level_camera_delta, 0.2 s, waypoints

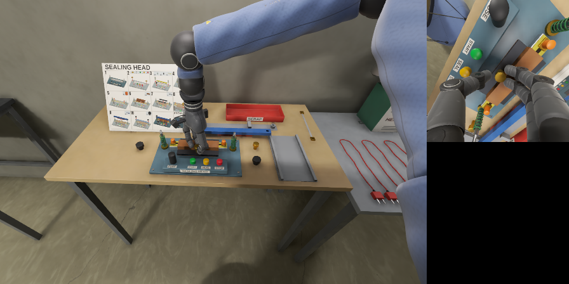R -64 508 510, 0 100 0, -50 0 87, 25, tips 0 -24 176, 15 23 178, -15 24 179. Base. Head -4 43. Camera 572, 0 69 72, 100 0 0

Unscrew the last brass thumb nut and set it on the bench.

R501500501500508500499t500500500i500500500m500500499 B500500500
